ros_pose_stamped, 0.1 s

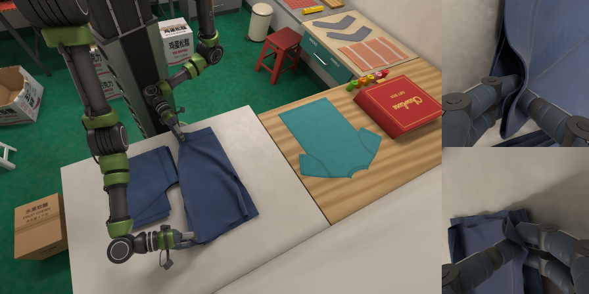R 633 -321 48, 46 56 -69, -27 -65 -71, 0, tips 0 -3 141, 12 8 144, -12 8 144. L 264 -70 34, 65 -1 -76, 75 -17 64, 0, tips 0 6 146, 12 -3 147, -12 -6 148. Base. Camera 728 -339 865, -32 38 -87, 71 70 5
right_pose: {position: {x: 0.6325, y: -0.3207, z: 0.0478}, orientation: {x: -0.892, y: 0.222, z: -0.171, w: 0.356}}
right_gripper: {position: 0.0000}
right_thumb: {thumb_x: 0.0000, thumb_y: -0.0034, thumb_z: 0.1406}
right_index: {index_x: 0.0115, index_y: 0.0081, index_z: 0.1442}
right_middle: {middle_x: -0.0115, middle_y: 0.0077, middle_z: 0.1436}
left_pose: {position: {x: 0.2641, y: -0.0702, z: 0.0342}, orientation: {x: 0.718, y: 0.604, z: 0.260, w: 0.225}}
left_gripper: {position: 0.0000}
left_thumb: {thumb_x: 0.0000, thumb_y: 0.0060, thumb_z: 0.1456}
left_index: {index_x: 0.0115, index_y: -0.0027, index_z: 0.1468}
left_middle: {middle_x: -0.0115, middle_y: -0.0064, middle_z: 0.1476}
base: {forward: 0.0000, left: 0.0000, turn_left: 0.000}

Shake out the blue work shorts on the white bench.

right_pose: {position: {x: 0.6302, y: -0.3262, z: 0.0416}, orientation: {x: -0.892, y: 0.222, z: -0.170, w: 0.356}}
right_gripper: {position: 0.0001}
right_thumb: {thumb_x: 0.0000, thumb_y: 0.0154, thumb_z: 0.1287}
right_index: {index_x: 0.0115, index_y: -0.0096, index_z: 0.1357}
right_middle: {middle_x: -0.0115, middle_y: -0.0079, middle_z: 0.1361}
left_pose: {position: {x: 0.2632, y: -0.0721, z: 0.0297}, orientation: {x: 0.725, y: 0.597, z: 0.262, w: 0.225}}
left_thumb: {thumb_x: 0.0000, thumb_y: -0.0253, thumb_z: 0.1247}
left_index: {index_x: 0.0115, index_y: 0.0213, index_z: 0.1325}
left_middle: {middle_x: -0.0115, middle_y: 0.0211, middle_z: 0.1321}
base: {forward: 0.0000, left: -0.0001, turn_left: 0.000}
